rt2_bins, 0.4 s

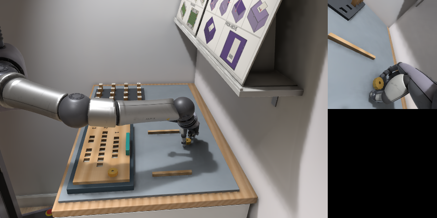R 624 -320 22, 0 0 -100, 75 67 0, 25, tips 13 13 104, 13 66 105, 6 36 62, -8 34 55. Base. Camera 250 -996 552, 34 82 -47, 93 -37 3

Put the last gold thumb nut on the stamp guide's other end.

0 128 128 128 128 128 128 198 128 132 128 128 123 128 128 128 128 128 128 128 128 128 128
